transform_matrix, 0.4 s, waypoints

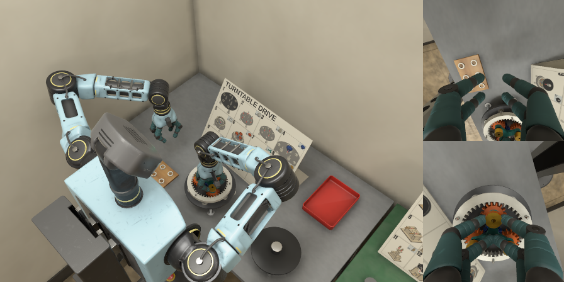R 368 48 106, -1 0 -100, -89 46 0, 19, tips 18 -17 130, 19 18 131, -19 4 126, -19 -5 126. L 393 299 150, 0 0 -100, 97 -26 0, 29, tips 18 22 131, 19 -23 131, -19 -22 131, -19 22 131. Base. Camera -137 -506 1310, 42 45 -79, 69 -72 -4
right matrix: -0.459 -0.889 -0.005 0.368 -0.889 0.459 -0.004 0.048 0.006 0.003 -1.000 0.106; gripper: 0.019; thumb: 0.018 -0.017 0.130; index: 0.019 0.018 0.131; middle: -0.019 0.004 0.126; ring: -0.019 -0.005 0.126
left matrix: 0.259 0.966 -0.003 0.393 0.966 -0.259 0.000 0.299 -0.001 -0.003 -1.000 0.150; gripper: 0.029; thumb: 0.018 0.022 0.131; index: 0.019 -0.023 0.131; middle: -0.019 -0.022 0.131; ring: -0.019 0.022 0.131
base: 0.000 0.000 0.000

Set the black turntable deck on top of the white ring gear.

right matrix: -0.558 -0.830 0.003 0.370 -0.830 0.558 -0.007 0.047 0.004 -0.006 -1.000 0.107; gripper: 0.004; thumb: 0.019 0.012 0.115; index: 0.019 -0.025 0.101; middle: -0.019 -0.023 0.105; ring: -0.019 0.022 0.105
